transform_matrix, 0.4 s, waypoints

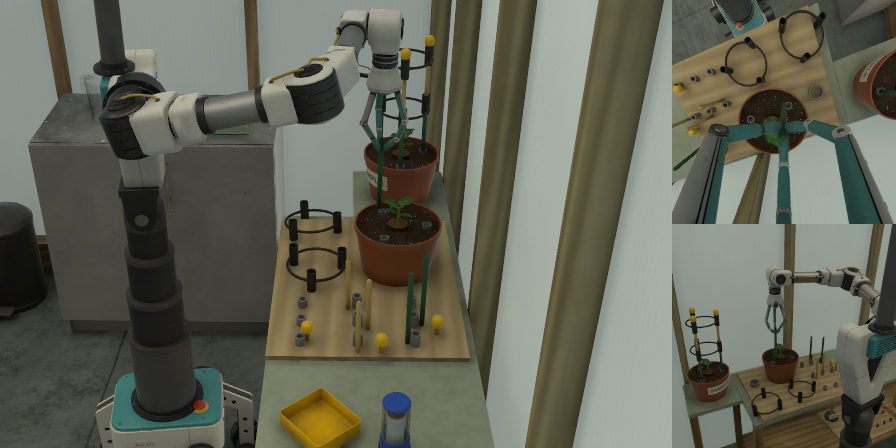R 579 21 1133, -1 0 -100, 84 54 -1, 6, tips 0 -11 197, 7 4 197, -9 5 197. Base. Camera 255 -1845 2074, 10 85 -52, 99 -11 0
matrix: -0.536 0.844 -0.007 0.579 0.845 0.536 -0.003 0.021 0.001 -0.007 -1.000 1.133; gripper: 0.006; thumb: 0.000 -0.011 0.197; index: 0.007 0.004 0.197; middle: -0.009 0.005 0.197
base: 0.000 0.000 0.000

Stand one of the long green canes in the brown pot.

matrix: -0.538 0.843 -0.001 0.589 0.843 0.538 0.000 0.028 0.001 -0.001 -1.000 1.130; thumb: 0.000 0.003 0.193; index: -0.011 -0.006 0.189; middle: 0.010 -0.007 0.188
